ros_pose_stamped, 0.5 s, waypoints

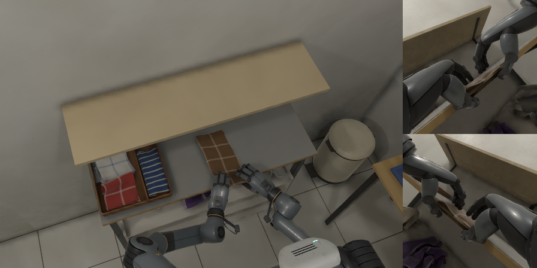R 530 -110 4, 67 35 -66, 59 30 75, 39, tips 17 19 124, 26 75 125, 6 76 125, -15 76 121. L 538 -35 -1, 69 -36 -63, -55 30 -78, 45, tips 17 -17 124, 26 -77 125, 6 -78 125, -15 -78 121. Base. Camera 18 291 1501, 44 -19 -88, -34 -94 3
right_pose: {position: {x: 0.5296, y: -0.1102, z: 0.0035}, orientation: {x: 0.474, y: 0.778, z: 0.353, w: 0.213}}
right_gripper: {position: 0.0393}
right_thumb: {thumb_x: 0.0173, thumb_y: 0.0194, thumb_z: 0.1235}
right_index: {index_x: 0.0261, index_y: 0.0748, index_z: 0.1248}
right_middle: {middle_x: 0.0056, middle_y: 0.0756, middle_z: 0.1247}
right_ring: {ring_x: -0.0152, ring_y: 0.0759, ring_z: 0.1207}
left_pose: {position: {x: 0.5375, y: -0.0354, z: -0.0010}, orientation: {x: -0.462, y: 0.774, z: -0.368, w: 0.227}}
left_gripper: {position: 0.0447}
left_thumb: {thumb_x: 0.0170, thumb_y: -0.0165, thumb_z: 0.1236}
left_index: {index_x: 0.0263, index_y: -0.0774, index_z: 0.1248}
left_middle: {middle_x: 0.0056, middle_y: -0.0780, middle_z: 0.1246}
left_ring: {ring_x: -0.0154, ring_y: -0.0781, ring_z: 0.1208}
base: {forward: 0.0000, left: 0.0000, turn_left: 0.000}

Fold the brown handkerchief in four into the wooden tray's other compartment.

right_pose: {position: {x: 0.5281, y: -0.1115, z: 0.0059}, orientation: {x: 0.477, y: 0.783, z: 0.343, w: 0.204}}
right_gripper: {position: 0.0296}
right_thumb: {thumb_x: 0.0173, thumb_y: 0.0279, thumb_z: 0.1225}
right_index: {index_x: 0.0258, index_y: 0.0693, index_z: 0.1242}
right_middle: {middle_x: 0.0056, middle_y: 0.0726, middle_z: 0.1238}
right_ring: {ring_x: -0.0149, ring_y: 0.0683, ring_z: 0.1207}
left_pose: {position: {x: 0.5351, y: -0.0348, z: 0.0026}, orientation: {x: -0.466, y: 0.781, z: -0.354, w: 0.218}}
left_gripper: {position: 0.0326}
left_thumb: {thumb_x: 0.0171, thumb_y: -0.0268, thumb_z: 0.1224}
left_index: {index_x: 0.0260, index_y: -0.0704, index_z: 0.1240}
left_middle: {middle_x: 0.0056, middle_y: -0.0737, middle_z: 0.1238}
left_ring: {ring_x: -0.0142, ring_y: -0.0703, ring_z: 0.1208}
